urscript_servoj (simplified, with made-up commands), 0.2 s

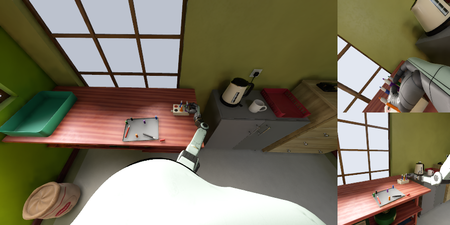R joints 49 25 49 96 -44 -14, 689 -378 903, 84 53 -9, 53 -84 -8, 0, tips 22 42 128, 25 67 130, 8 54 77, -14 51 69. Torso joints 676. Camera 102 -23 1650, 59 -19 -79, -30 -95 0
servoj([0.8491, 0.4448, 0.8593, 1.6736, -0.7650, -0.2479])
rq_move(255)
set_thumb([0.022, 0.042, 0.128])
set_index([0.025, 0.067, 0.130])
set_middle([0.008, 0.054, 0.077])
set_ring([-0.014, 0.051, 0.069])
set_torso([0.676])

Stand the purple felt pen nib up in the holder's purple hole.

servoj([0.8530, 0.4666, 0.7716, 1.7623, -0.7833, -0.3613])
set_thumb([0.022, 0.045, 0.127])
set_index([0.025, 0.063, 0.128])
set_ring([-0.014, 0.050, 0.069])
